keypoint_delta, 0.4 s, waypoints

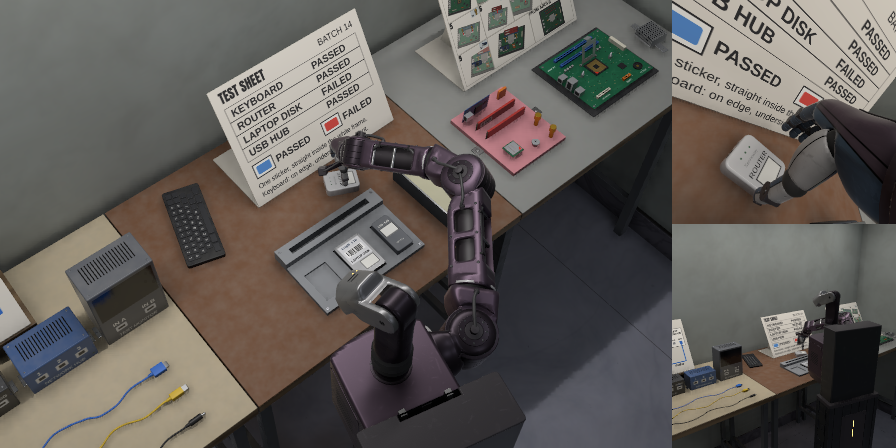R -20 1556 1242, -2 100 5, -26 -5 96, 71, tips 12 -2 104, 18 81 105, 4 81 105, -10 81 102, -23 81 89. Base. Camera 2430, -2 82 57, 100 2 0

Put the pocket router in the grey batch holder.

R497556511501496492509505485t500500500i500500500m500500500r500500500l500501499 B500500500
